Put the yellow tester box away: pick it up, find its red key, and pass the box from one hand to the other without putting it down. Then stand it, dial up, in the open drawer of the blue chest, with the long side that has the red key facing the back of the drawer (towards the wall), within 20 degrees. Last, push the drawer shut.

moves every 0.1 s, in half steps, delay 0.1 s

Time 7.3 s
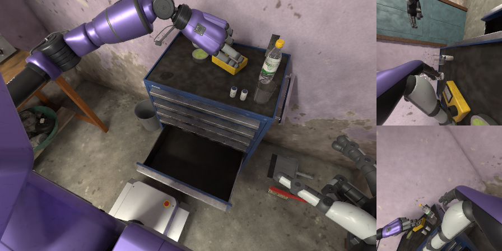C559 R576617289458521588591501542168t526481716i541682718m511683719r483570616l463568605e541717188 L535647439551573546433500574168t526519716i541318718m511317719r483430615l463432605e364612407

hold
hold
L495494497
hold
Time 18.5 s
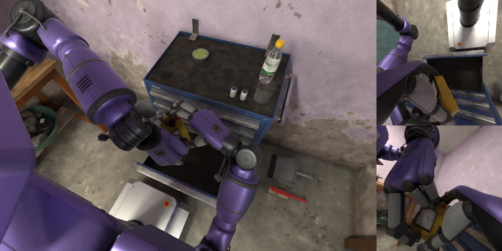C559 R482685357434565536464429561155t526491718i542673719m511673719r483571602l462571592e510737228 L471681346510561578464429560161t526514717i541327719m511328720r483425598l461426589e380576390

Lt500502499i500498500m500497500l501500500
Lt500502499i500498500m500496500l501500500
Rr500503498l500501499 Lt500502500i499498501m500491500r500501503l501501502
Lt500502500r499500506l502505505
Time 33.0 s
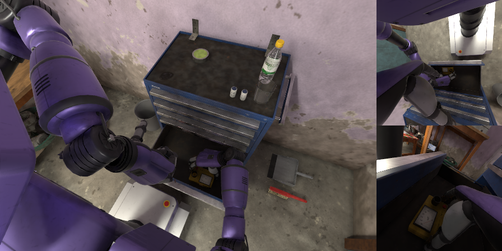C559 R511817342494599487408499540156t526491718i542672719m511673719r483575598l461574589e530728228 L461661324510561578465429560168t527518716i541317718m511317720r483430616l463432604e383563380

R500490500t501498500i500503500m500503500
R498462501t501498500i500504500m500504500e499498519
R500430500t501495499i499502501m500508500r500499503l500499503
R500406500t500494499i499502501m500508500r500497507l501497506
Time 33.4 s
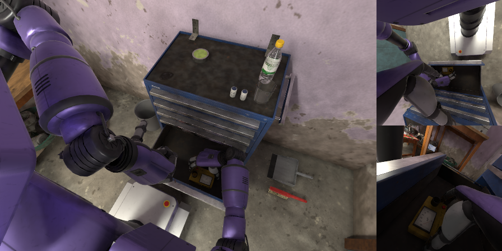C559 R511813342493599487408499540163t526487717i542676719m511675719r483575598l461574589e531728228 L461661324509561578465429560168t527518716i541317718m511317720r483430616l463432604e383563380

R500396500i500502501r500498506l502494507
R500392500i500505499r500497510l501498505
R499390498r500499507l501500503
R499390498497500503500i500503499r500500506l501500503e518486534
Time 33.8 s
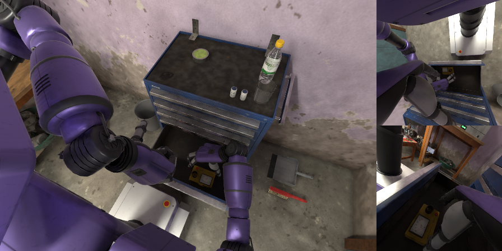C559 R512792343495599488408500540168t526481716i541680719m511683719r483572605l462568596e535726226 L461661324509561578465428560168t527518716i541317718m511317720r483430616l463432604e384563380

R501392496497502503500r500500504l501500503e517486537
R501400487493508504500r500500504l500500503e514488525
R500416479491514505500l500500503e513492515
R501450481491512505500r500499503l501500503
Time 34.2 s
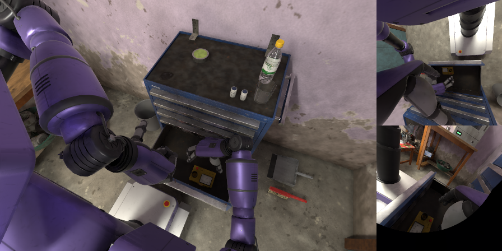C559 R512769342494599488410500543168t526481716i541683718m511683719r483571613l462569600e539723226 L461661324509561578465428560168t527518716i541317718m511317720r483430616l463432604e384563380

R500484492495504504500l501500503
Rl501500503
Rl501499502
hold
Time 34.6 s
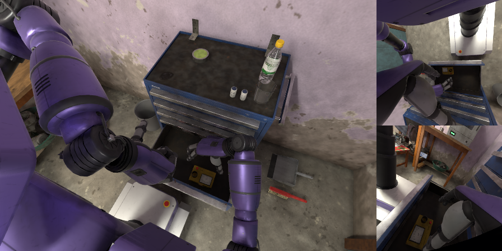C559 R512763340491599486412499548168t526481716i541683718m511683719r483570616l463569603e540723225 L461661324509561578465429560168t527518716i541317718m511317720r483430616l463432604e383563380

hold
hold
R499500496
hold
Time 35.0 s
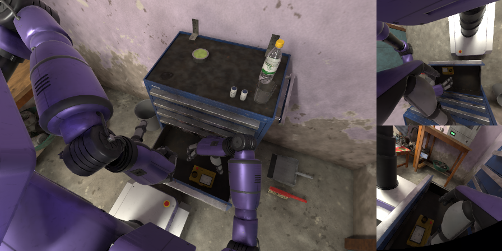C559 R512763339491599485412499548168t526481716i541683718m511683719r483570616l463568604e540723226 L461661324509561578465429560168t527518716i541317718m511317720r483430616l463432604e383563380

hold
hold
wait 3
R500496479497514503500
R501496460493530506500
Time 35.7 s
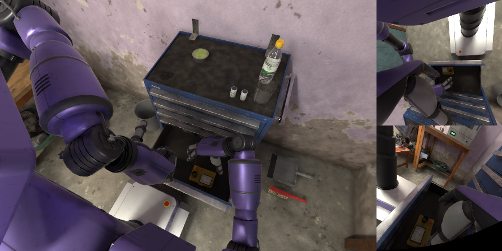C559 R512763339491598485413499549168t526481716i541683718m511683719r483570616l463568604e540723225 L461661324510561578465429560168t527518716i541317718m511317720r483430616l463432604e383563380

R502498449492536509500
R502500448493536510500
R502502449493534510500e470512440
R502502448493534510500e467512443
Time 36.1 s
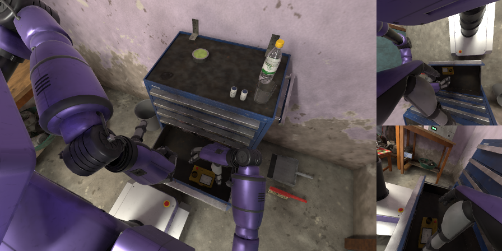C559 R512762329480597484429497571168t526481716i541683718m511683719r483570616l463568604e536725210 L461661324509562578465429560168t527518716i541317718m511317720r483430616l463432604e383563380

R502500448491534511500e465510443
R502502448490532509500
R502502448492532509500
R502502448493532510500
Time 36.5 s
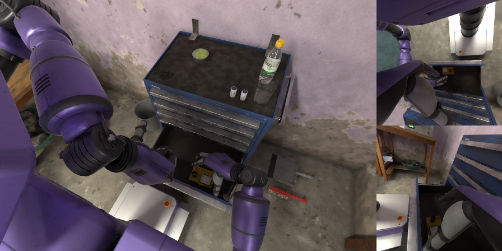C559 R512762317467594488454495589168t526481716i541683718m511683719r483570616l463568604e524727187 L461661324509562578465429560168t527518716i541317718m511317720r483430616l463432604e383563380

R501502446495532512500
R499502446495532512500e440504444
R499504444495532512500e435504448
R499504446495532512500e434500450
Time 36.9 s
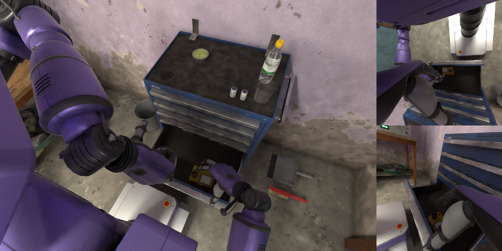C559 R512761308458591496476493597168t526481716i541683718m511683719r483570616l463568604e513727173 L461661324509562578465429560168t527518716i541317718m511317720r483430616l463432604e383563380

R499504446495532512500e432496453
R499502444497532511500e427494455
R499502444499532511500e421492456
R499502444499532513500e416490462
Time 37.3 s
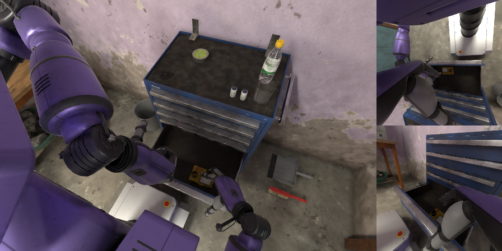C559 R512762297451586509503492600168t526481716i541683718m511683719r483570616l463568604e492725158 L461661324509562578465429560168t527518716i541317718m511317720r483430616l463432604e383563380

R497504445499532513500
R496504443499532513500e428470452
R496504443501532512500e451446431
R496502443503532512500e464430417
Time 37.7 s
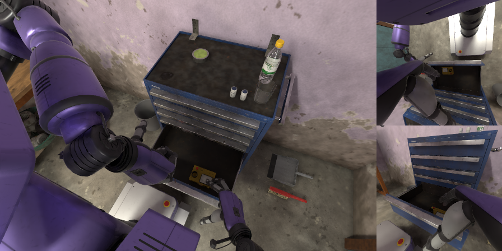C559 R512761286447582524530492595168t526481716i541683718m511683719r483570616l463568604e469719145 L461661324509561578465428560168t527518716i541317718m511317720r483430616l463432604e384563380

R493504440503534512500e462422417
R488506435504534513500e456416421
R480508431506534515500e454408426
R475510426507532517500e451408437
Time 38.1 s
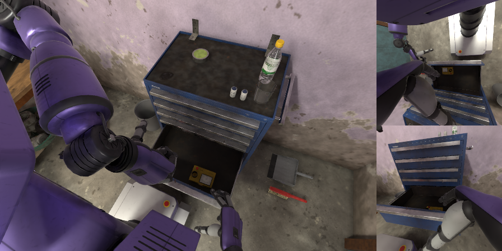C559 R510762273449575542556492582168t526481716i541683718m511683719r483570616l463568604e453694122 L461661324509561578465428560168t527518716i541317718m511317720r483430616l463432604e384563380

R472512423507532519500e426422461
R469514421508532521500e401442489
R467518420508532521500e391458513
R466526425510528520500e415458508
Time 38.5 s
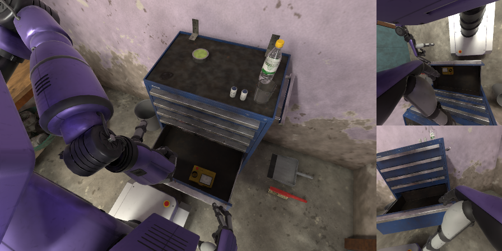C559 R505763260452567557573495568168t526481716i541683718m511683719r483570616l463568604e436681117 L461661324509561578465428560168t527518716i541317718m511317720r483430616l463432604e384563380

R473552443509522516500e481470491
R483580463506516515500e537490477
R491586484e568516476
R500574500497500505500e565532488
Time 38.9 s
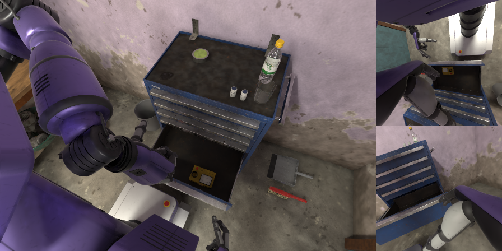C559 R501777250457557570584498554168t526481716i541683718m511683719r483570616l463568604e423676119 L461661324510561578465429560168t527518716i541317718m511317720r483430616l463432604e383563380

R512542521e569530486
R520514540e577520480
R523502545e583514476
R521498546496500499500e578516482
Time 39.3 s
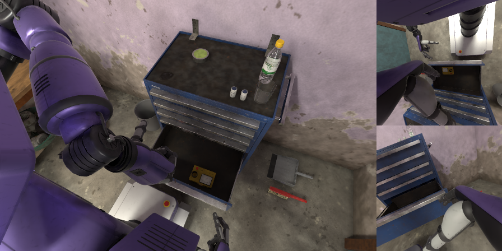C559 R504783257455556569584500554168t526481716i541683718m511683719r483570616l463568604e430682120 L461661324510561578465429560168t527518716i541317718m511317720r483430616l463432604e383563380

R526498553e582524489
R532496568e594532494
R537496585i502507498
R541498592i503509497
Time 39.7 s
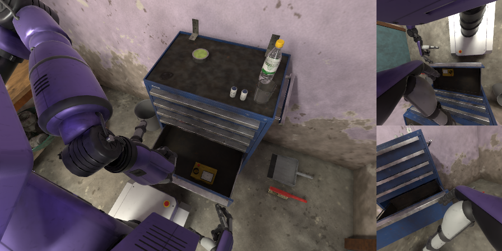C559 R510783270455557569584501554168t526481716i540676720m511683719r483570616l463568604e443687119 L461661323510561578465429560168t527518716i541317718m511317720r483430616l463432604e383563380

R543498592i503509497
R542498590i503508497e626548524
R544496587i502508497e588562545
R544496587e543578569
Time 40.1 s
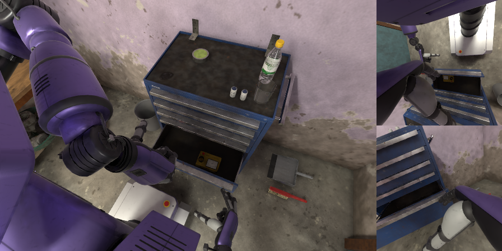C559 R519783290454556569584502555168t526481716i541681719m511683719r483570616l463568604e467696121 L461661324510561578465429560168t527518716i541317718m511317720r483430616l463432604e383563380

R544498587i502506498e508590587
R544498589i502505499e495594599
R544498589e492592604
R542496588i502505498e495586606
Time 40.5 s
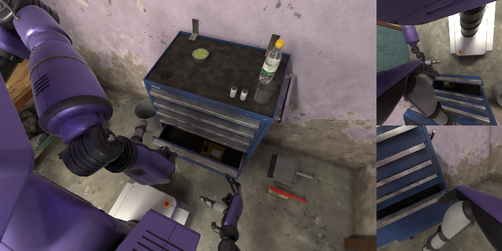C559 R528783310454557568583502555168t526481716i541681719m511683719r483570616l463568604e476710135 L461661324510561578465429560168t527518716i541317718m511317720r483430616l463432604e383563380

R540496580i502506497e498574601
R535496571e502562593
R527498559i501500500e502548580
R523498550i501497502e501540570
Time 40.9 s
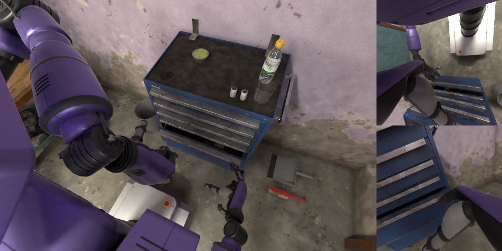C559 R536783327454557568583502555168t526481716i542682718m511683719r483570616l463568604e480723152 L461661324510561578465429560168t527518716i541317718m511317720r483430616l463432604e383563380

R520498540i500494503e501534560
R515498531i500494502e503528553
R512498526i501500500e504522544
R508498521i501502499e505520540
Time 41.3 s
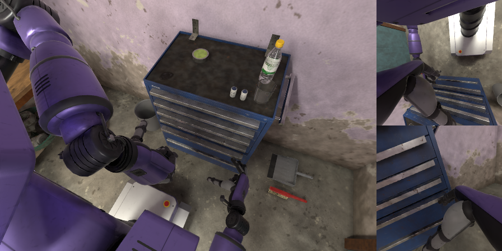C559 R541783335455557568584501555168t526481716i541673721m511683719r483570616l463568604e481729161 L461661324510561578465428560168t527518716i541317718m511317720r483430616l463432604e383563380

R503500512i501505499e504516530
Ri500503499e502510522
Ri499504499
Ri499505498
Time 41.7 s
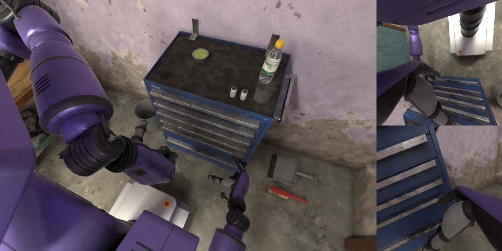C559 R542783338455558568584500555168t526481716i542676720m511683719r483570616l463568604e482730165 L461661324509561578465428560168t527518716i541317718m511317720r483430616l463432604e383563380

hold
Ri500503499
hold
R499500498i500500501
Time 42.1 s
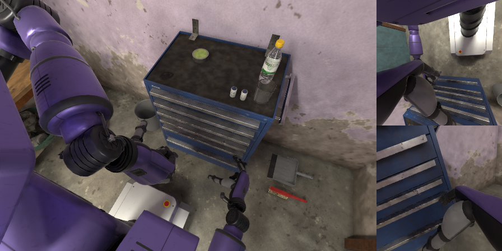C559 R542783338456558569584500554168t526481716i541682718m511683719r483570616l463568604e481730165 L461661324509561578465428560168t527518716i541317718m511317720r483430616l463432604e384563380

Ri500501500
hold
hold
Ri501502499
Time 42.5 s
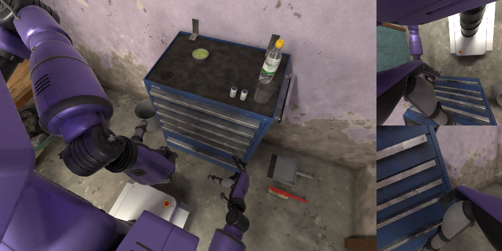C559 R542783338456558569584500554168t526481716i541681719m511683719r483570616l463568604e482730165 L461661324510561578465429560168t527518716i541317718m511317720r483430616l463432604e383563380

hold
R498498494
R488490474i500504499
R477480450
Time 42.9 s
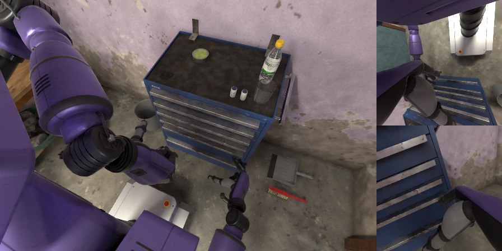C559 R541783337456558568584500554168t526481716i542678720m511683719r483570616l463568604e482730164 L461661324509561578465429560168t527518716i541317718m511317720r483430616l463432604e383563380

R468474432
R464472427
R463474428e482466445
R466476431e491464446
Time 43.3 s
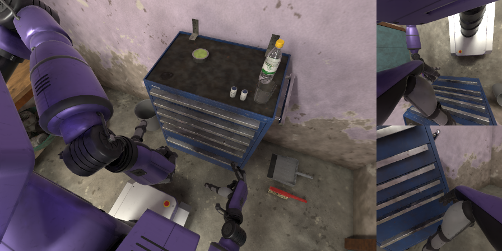C559 R535777323457559569585500553168t526481716i542683718m511683719r483570616l463568604e474724152 L461661324509561578465428560168t527518716i541317718m511317720r483430616l463432604e384563380

R468478440e501466454
R474482451e508472464
R486490473e516488485
R495496491e524502504
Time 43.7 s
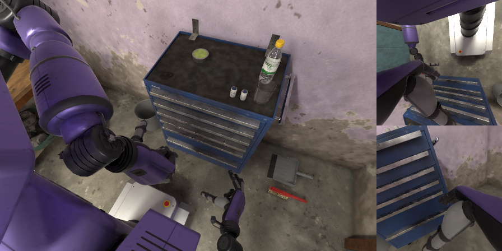C559 R529773311457559569585499553168t526481716i542683718m511683719r483570616l463568604e468714140 L461661324509561578465428560168t527518716i541317718m511317720r483430616l463432604e384563380

Re524510512
hold
hold
hold
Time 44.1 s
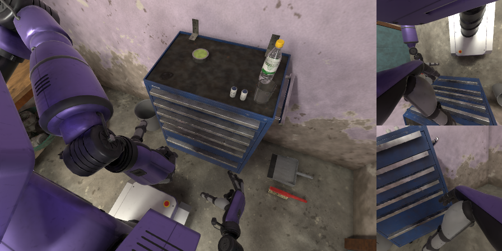C559 R529773311456558569584500554168t526481716i542683718m511683719r483570616l463568604e470713138 L461661324509561578465428560168t527518716i541317718m511317720r483430616l463432604e384563380

hold
hold
hold
hold
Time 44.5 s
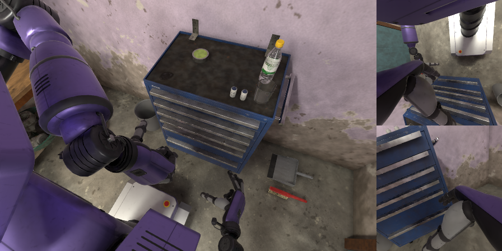C559 R529773311456558569584500554168t526481716i542683718m511683719r483570616l463568604e471713138 L461661324510561578465429560168t527518716i541317718m511317720r483430616l463432604e384563380

hold
hold
hold
hold
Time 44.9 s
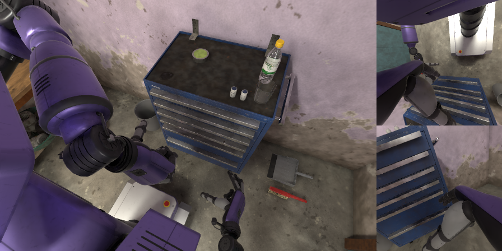C559 R529773311456558569584500554168t526481716i542683718m511683719r483570616l463568604e471713138 L461661324509561578465429560168t527518716i541317718m511317720r483430616l463432604e384563380

hold
hold
hold
hold
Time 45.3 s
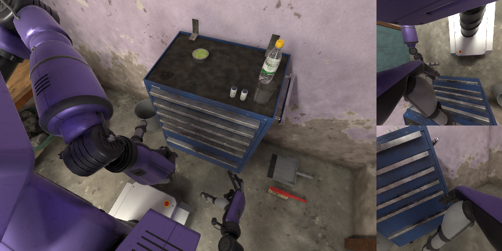C559 R529773311456558569584500554168t526481716i542683718m511683719r483570616l463568604e471713138 L461661324509561578465429560168t527518716i541317718m511317720r483430616l463432604e384563380

hold
hold
hold
hold
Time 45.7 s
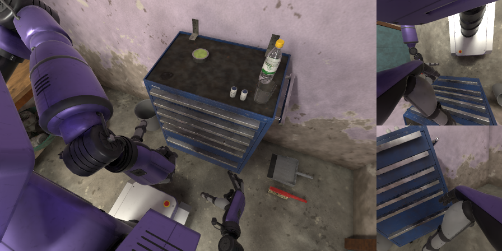C559 R529773311456558569584500554168t526481716i542683718m511683719r483570616l463568604e471713138 L461661324509561578465429560168t527518716i541317718m511317720r483430616l463432604e384563380

done
